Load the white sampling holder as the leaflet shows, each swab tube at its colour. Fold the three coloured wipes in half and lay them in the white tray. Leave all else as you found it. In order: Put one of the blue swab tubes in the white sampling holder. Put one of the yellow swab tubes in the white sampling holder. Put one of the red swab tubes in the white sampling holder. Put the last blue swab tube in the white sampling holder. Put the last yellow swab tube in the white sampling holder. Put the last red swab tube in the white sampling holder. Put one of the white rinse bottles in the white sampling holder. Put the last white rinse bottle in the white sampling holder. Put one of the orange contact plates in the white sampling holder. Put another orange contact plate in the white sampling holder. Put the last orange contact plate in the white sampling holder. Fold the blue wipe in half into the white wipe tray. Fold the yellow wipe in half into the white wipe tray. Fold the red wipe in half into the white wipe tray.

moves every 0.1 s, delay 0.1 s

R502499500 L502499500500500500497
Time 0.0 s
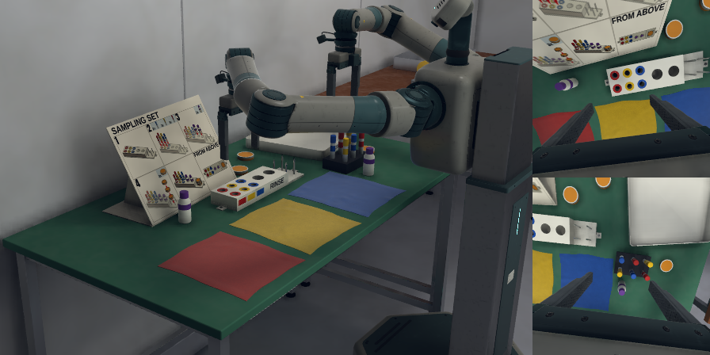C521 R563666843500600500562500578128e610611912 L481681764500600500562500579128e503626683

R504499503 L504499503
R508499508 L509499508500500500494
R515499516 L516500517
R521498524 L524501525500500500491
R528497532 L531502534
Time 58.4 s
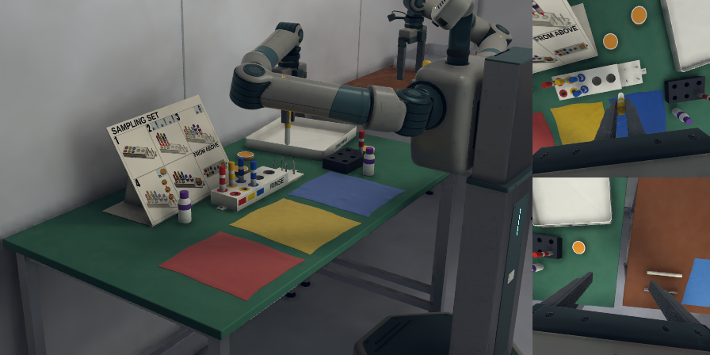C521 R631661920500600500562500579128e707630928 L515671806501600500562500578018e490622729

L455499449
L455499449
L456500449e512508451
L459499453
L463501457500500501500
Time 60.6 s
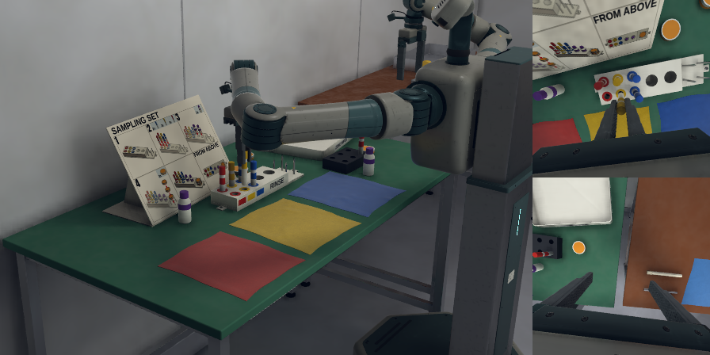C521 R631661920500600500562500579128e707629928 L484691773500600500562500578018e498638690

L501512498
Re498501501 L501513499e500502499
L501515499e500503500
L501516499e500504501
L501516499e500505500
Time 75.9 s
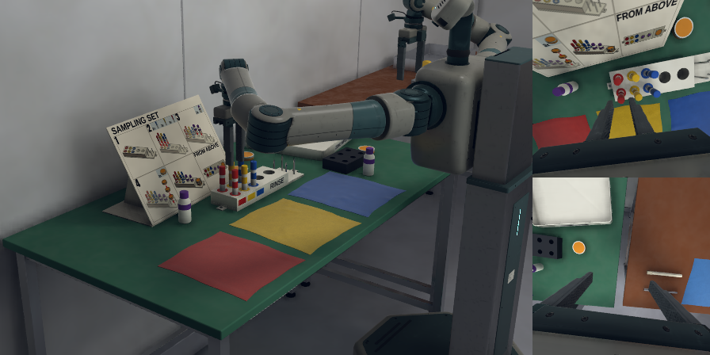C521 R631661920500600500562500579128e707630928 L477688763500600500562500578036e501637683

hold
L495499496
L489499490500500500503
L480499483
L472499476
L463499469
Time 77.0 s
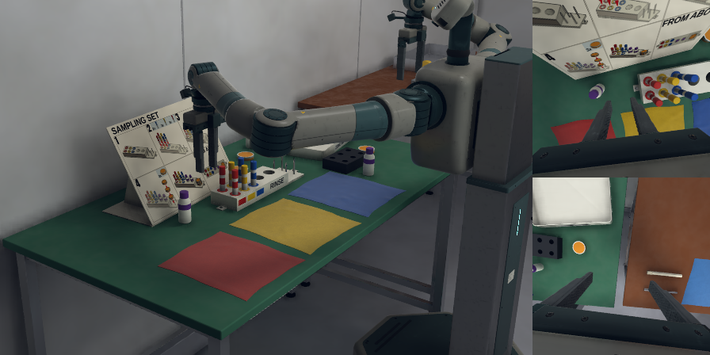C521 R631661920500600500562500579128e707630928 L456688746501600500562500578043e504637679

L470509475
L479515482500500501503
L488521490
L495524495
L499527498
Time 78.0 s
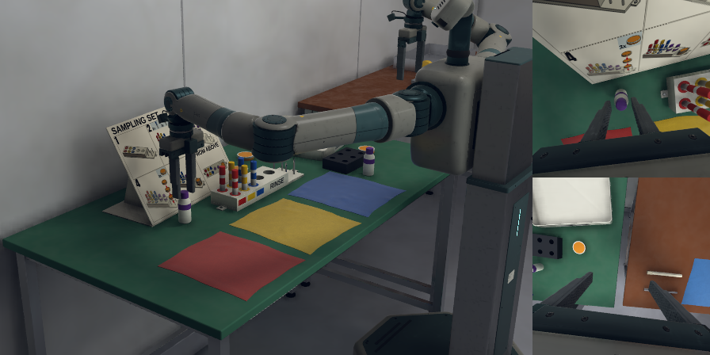C521 R631661920500600500562500579128e707630928 L442703736500600500562500578046e505641678

hold
hold
hold
L501499499500500500494
hold
hold
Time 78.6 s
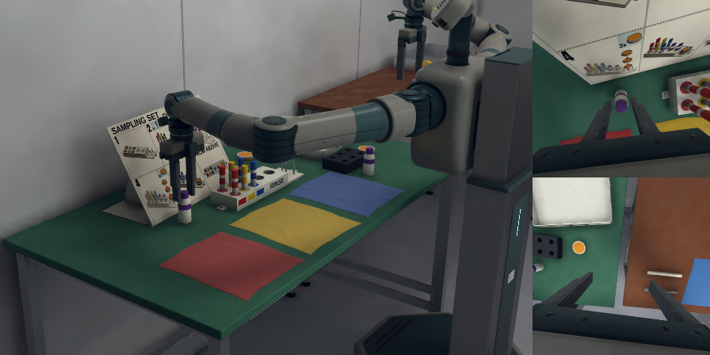C521 R631661920500600500562500579128e707630928 L442704736500600500562500578044e505642677

L501499500500500500494
hold
L501499500500500500494
hold
L501499500500500500494
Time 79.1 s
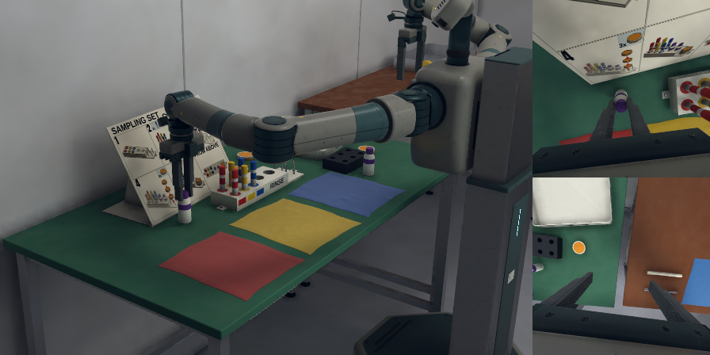C521 R631661920500600500562500579128e707630928 L442705736500600500562500578028e505642678

hold
L501499500500500500494
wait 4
L501492500
L501484500
L501472500
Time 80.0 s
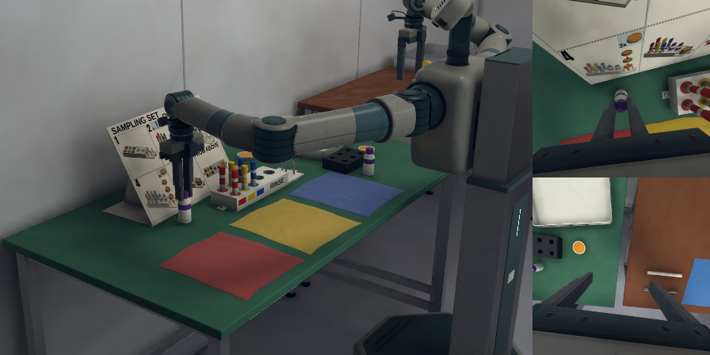C521 R631661920500600500562500579128e707630928 L442704736500600500562500578024e505641678

L501463500
L501455500
L501452500e496484508
L502451501
L504451503
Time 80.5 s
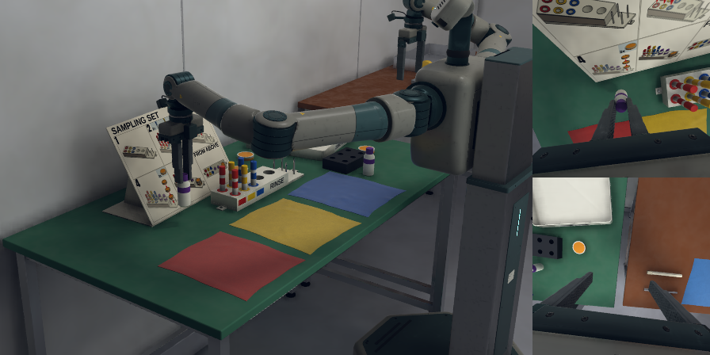C521 R631661920500600500562500579128e707630928 L442690736500600500562500578024e504638679

L510454509
L516460517
L526471529
L533482539
L538491544
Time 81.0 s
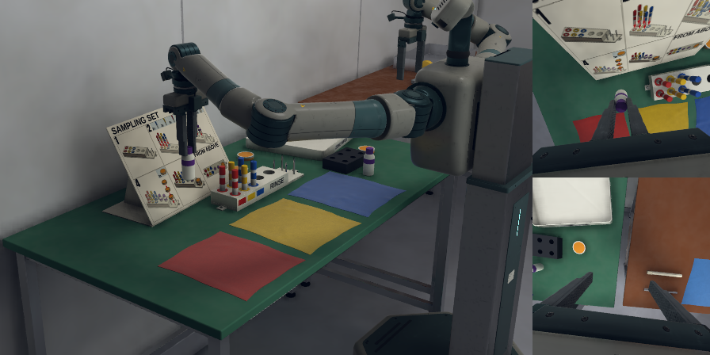C521 R631661920500600500562500579128e707630928 L447672741500600500562500578024e502632682

L540496547
L541499548e491495518
L542499548
L542499548
L542500547
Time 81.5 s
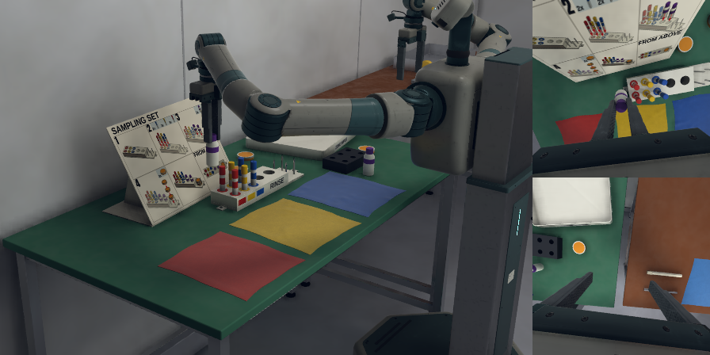C521 R631661920500600500562500579128e707630928 L463670761499600499562501578024e499630689

L541500548
L541500548
L541499548e489487535
L540499546e491482535
L537500542e492484534
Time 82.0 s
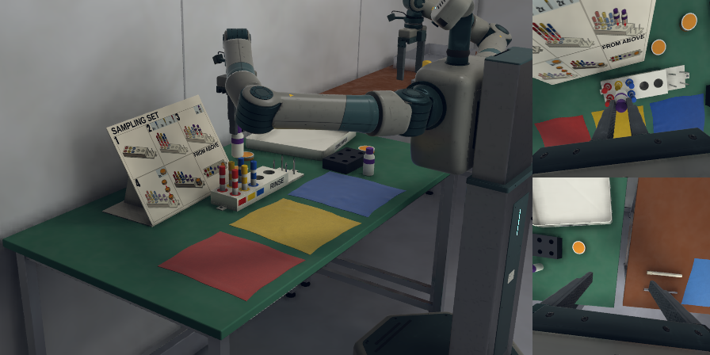C521 R631661920500600500562500579128e707630928 L480670781500600500562501578024e494628701

L533503537e493490532
L525512528
L518521519
L510529510
L505533503
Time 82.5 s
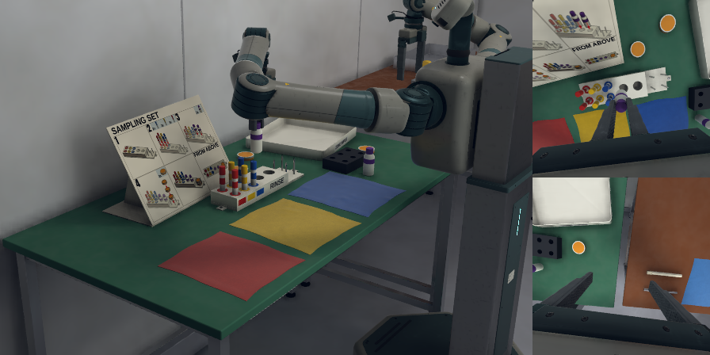C521 R631661920500600500562500579128e707630928 L494675796500600500562500578024e492626713

L501535500
L500534498
L500528499
L501521499
L501512499
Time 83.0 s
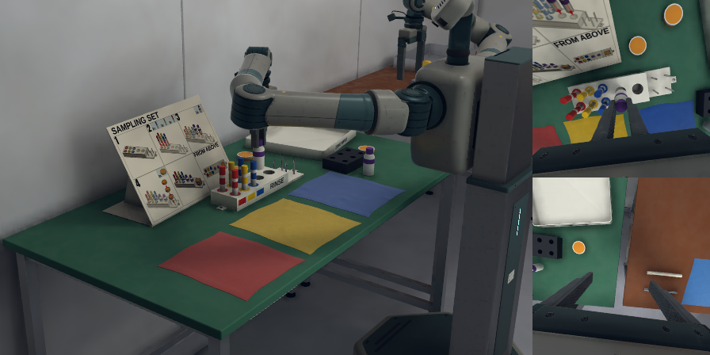C521 R631661920500600500562500579128e707630928 L494688797500600500562500578024e491632712

L501505499
hold
hold
L500503499
L500506499
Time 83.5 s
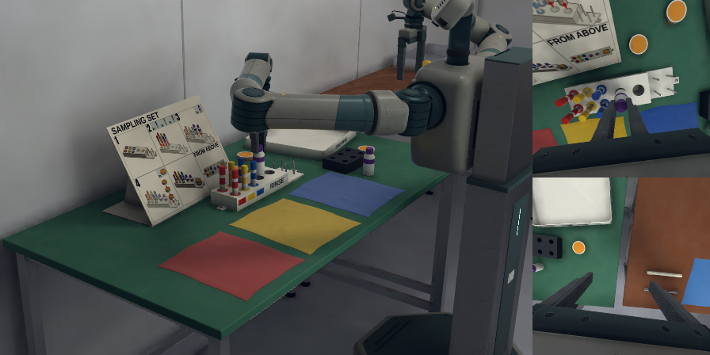C521 R631661920500600500562500579128e707630928 L494691797500600500562500578024e491633712

L499511498
L500513498
L500514499
L501514499e500503500
L500515499
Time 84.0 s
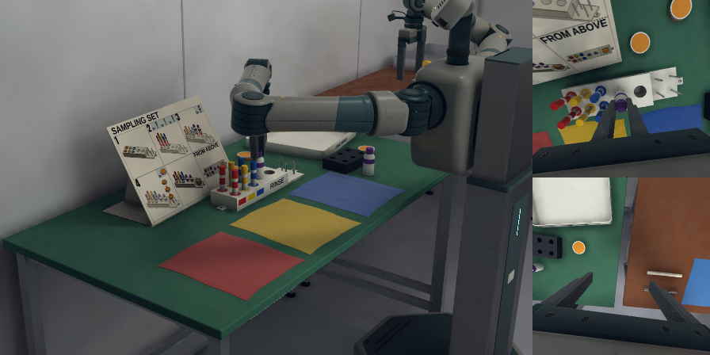C521 R631661920500600500562500579128e707630928 L494696796500600500562500578024e491635712

L500515499
L500514499
L501512499
L501508499
hold
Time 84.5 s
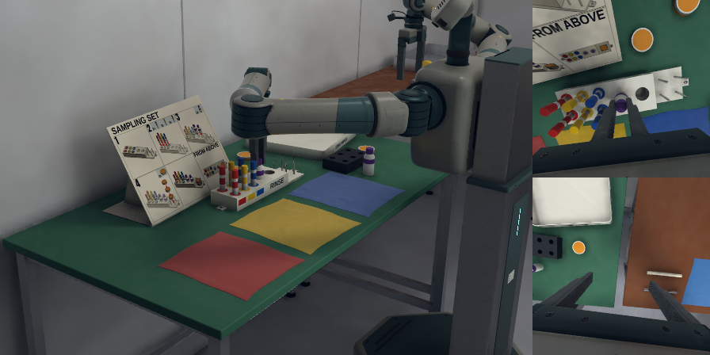C521 R631661920500600500562500579128e707630928 L494702796500600500562500578024e491637711

hold
L500501499500500500518
hold
hold
hold
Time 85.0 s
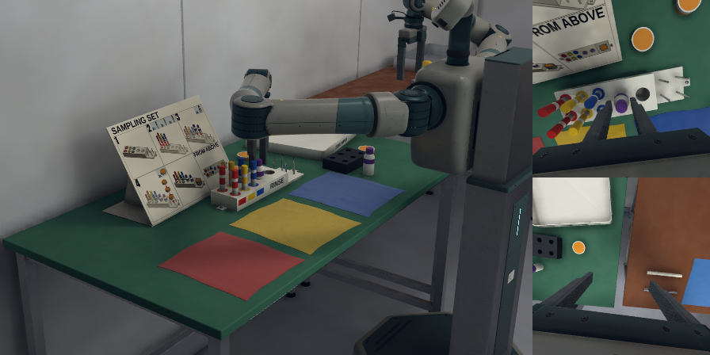C521 R631661920500600500562500579128e707630928 L494703796500600500562500578042e491638711

L501498499
L501492500
L501485500
L500475500
L500469499
L501471499
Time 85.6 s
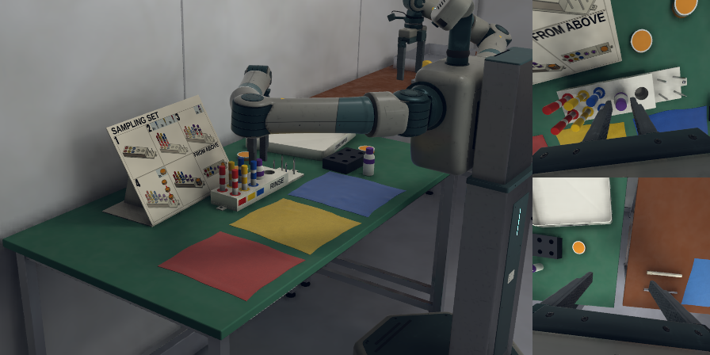C521 R631661920500600500562500579128e707630928 L494699797500600500562500578042e491636711

L501477499
L501486499
hold
hold
hold
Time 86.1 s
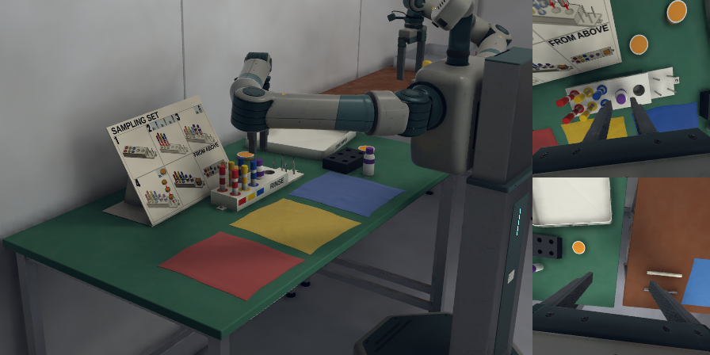C521 R631661920500600500562500579128e707630928 L494690797500600500562500578042e491633712

L507500501
L515500504
L526499509
L536499513
L546499517e496493527
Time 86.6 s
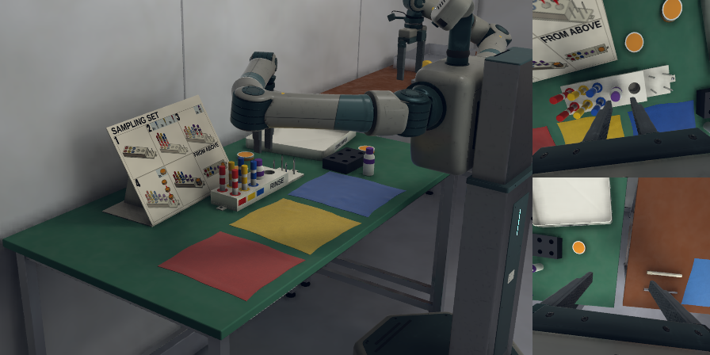C521 R631661920500600500562500579128e707630928 L499690798500600500562500578042e491633714

L555499520
L560499523
L563499523
L564499524
L564499523
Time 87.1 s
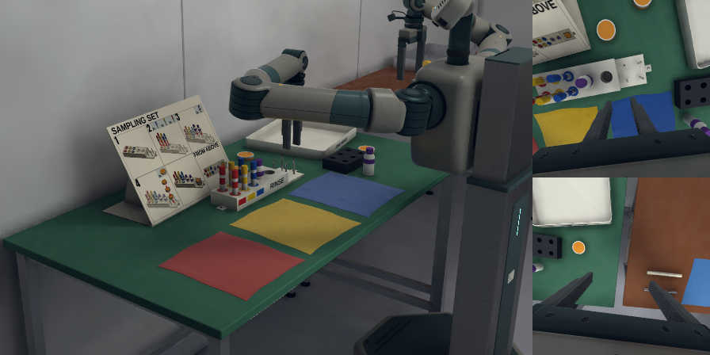C521 R631661920500600500562500579128e707630928 L523690807499600500562501578042e489630728

L564499523
L564499523500500499503
L564499523
L564499523e515488567
L564499524
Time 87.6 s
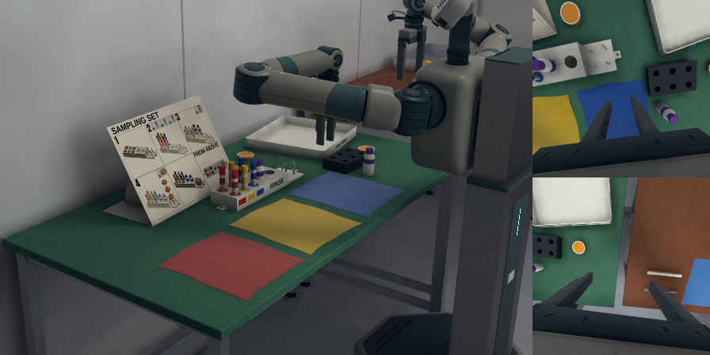C521 R631661920500600500562500579128e707630928 L550690817499600499562501578045e491626754

L564499523
L561499522
L557499520
L548503517
L540509514
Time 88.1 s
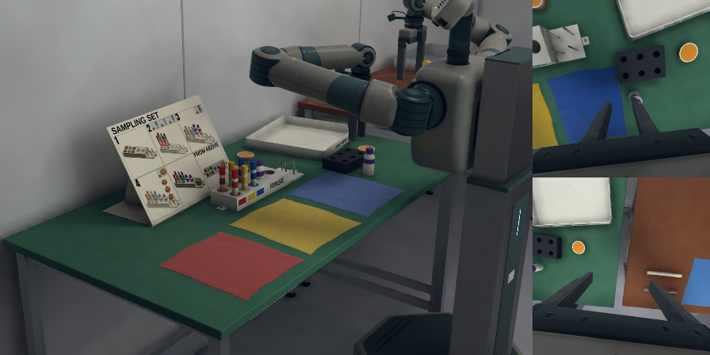C521 R631661920500600500562500579128e707630928 L576690827499600499562501578045e502621782

L527516509
L516521505
L508525501
L503526500
L501524499
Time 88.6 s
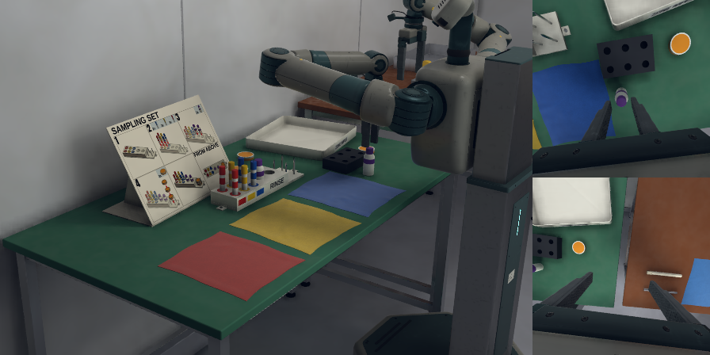C521 R631661920500600500562500579128e707629928 L585699831500600499562500578045e508626795

L500519499
hold
L500505499
hold
L501500498
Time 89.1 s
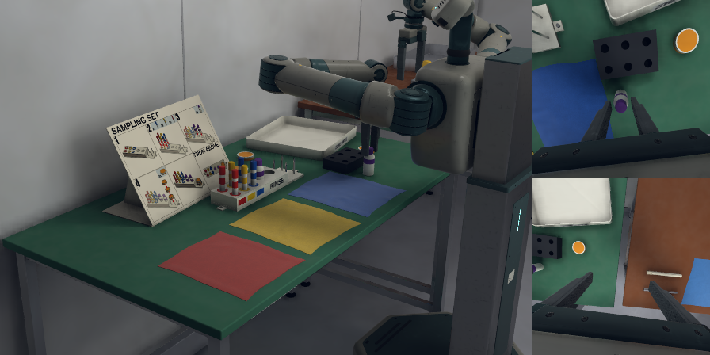C521 R631661920500600500562500579128e707629928 L585704831500600500562500578045e508630796

hold
hold
L500499499500500500494
hold
L500499499500500500494
hold
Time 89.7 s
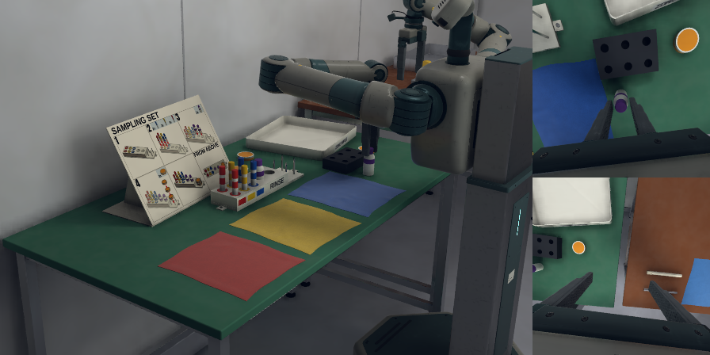C521 R631661920500600500562500579128e707630928 L585704831500600500562500578033e508630796

L500499499500500500494
hold
L500500498500500500494
hold
L500500498501500500494
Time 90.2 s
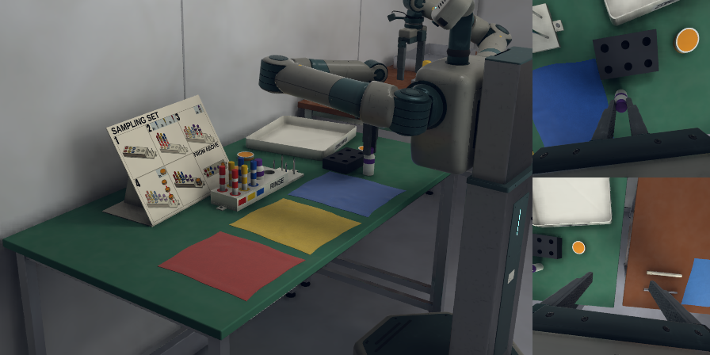C521 R631661920500600500562500579128e707630928 L585704831500600500562500578024e508630796

hold
hold
hold
L500492499
L500484499
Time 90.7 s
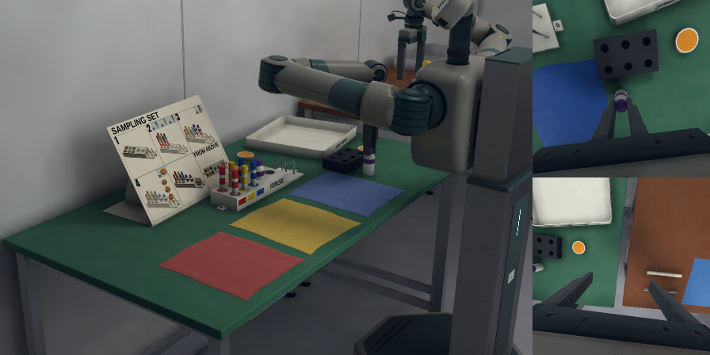C521 R631661920500600500562500579128e707630928 L585704831500600500562500578024e508630795

L501471499
L500462499
L496456498
L490455496
L477460492
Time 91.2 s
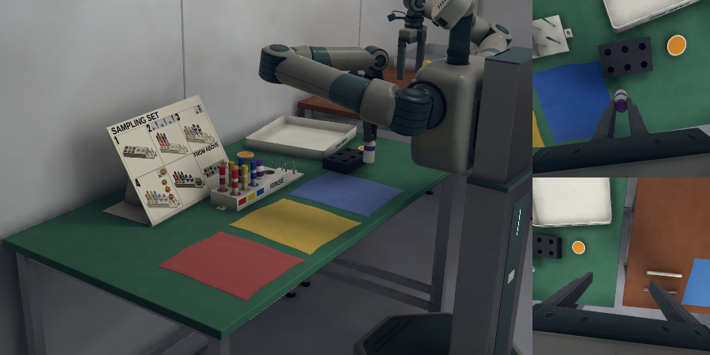C521 R631661920500600500562500579128e707630928 L584689830500600500562500578024e508619792

L463469488
L451481484
L444491482
L440497481
L439499481
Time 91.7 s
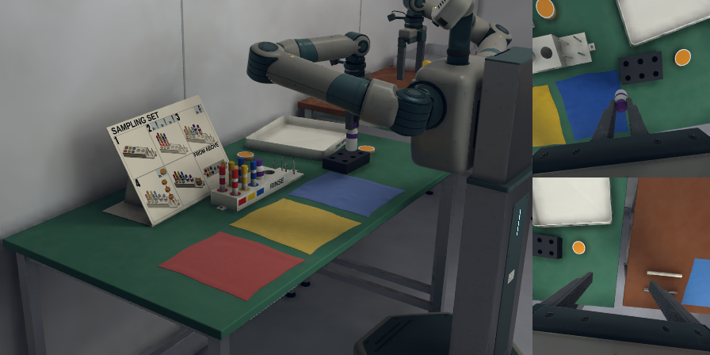C521 R631661920500600500562500579128e707630928 L567681826501600500562499578024e500617777

L438499481
L439499481
L439499481
L439499481
L438499481
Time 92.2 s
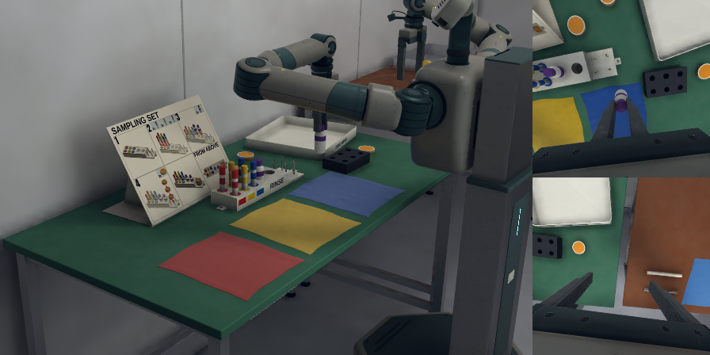C521 R631661920500600500562500579128e707630928 L541681819501600500562499578024e491623752

L438499481
L439499481
L441500482
L446501483
L453505485
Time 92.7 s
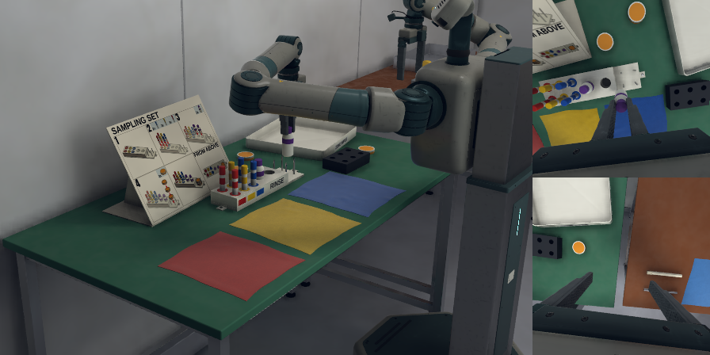C521 R631661920500600500562500579128e707630928 L513681811501600500562499578024e489628730

L466514489
L479522493
L490524496e500510496
L496520498
L500512499
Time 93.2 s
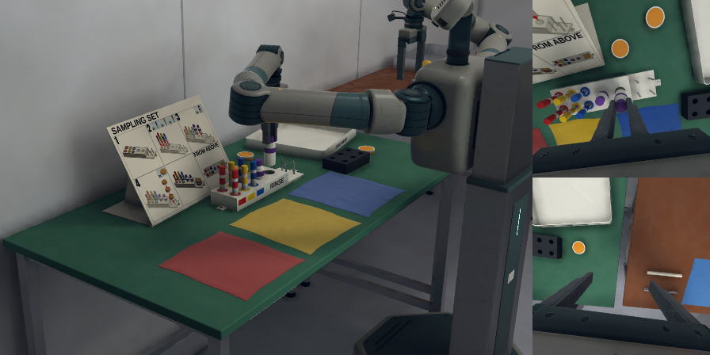C521 R631661920500600500562500579128e707630928 L503689808500600500562500578024e489632725

L501505499
L501501499
hold
hold
L500503499
L500506499
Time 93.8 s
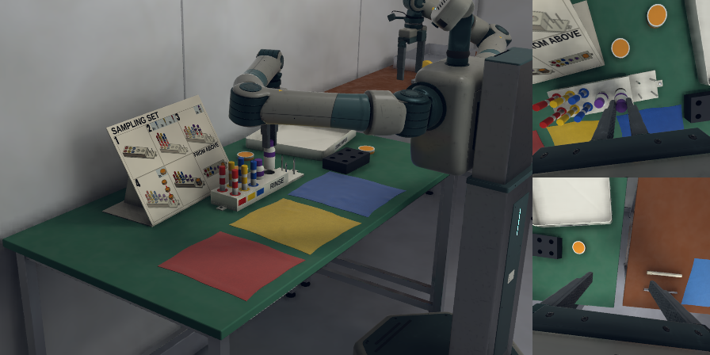C521 R631661920500600500562500579128e707630928 L503691808500600500562500578024e489633725

L500510498
L500512498
L500514499
L500515499
L500516499
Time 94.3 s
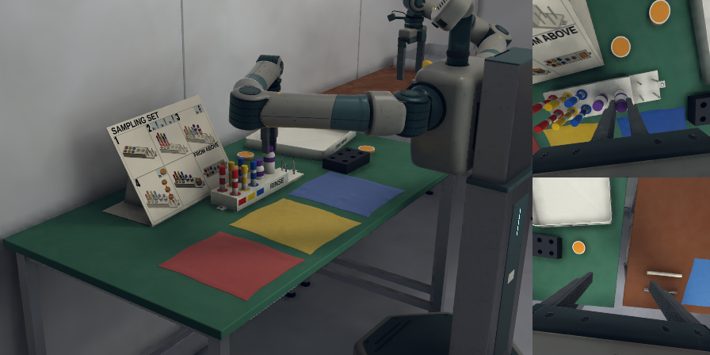C521 R631661920500600500562500579128e707630928 L503696808500600500562500578024e489636724

L500515499
L500514499
L501512499
L501508499
hold
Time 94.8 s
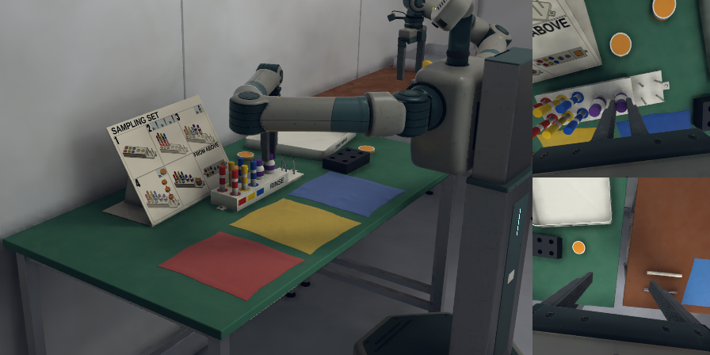C521 R631661920500600500562500579128e707630928 L503702808500600500562500578024e489639724

hold
L500501499500500500518
hold
hold
hold
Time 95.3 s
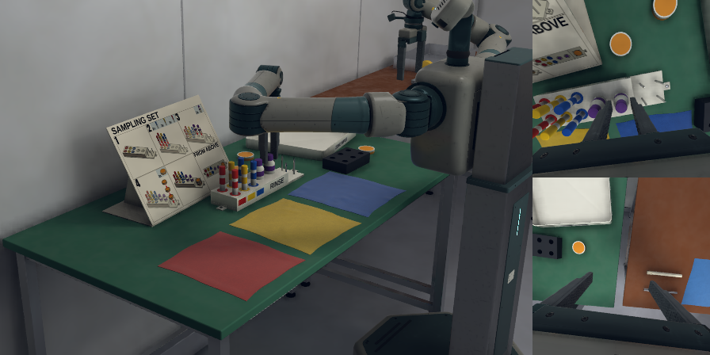C521 R631661920500600500562500579128e707630928 L502703808500600500562500578042e489640724

L501498499
L501492499
L500485499
L500475499
L500470499
L501471499
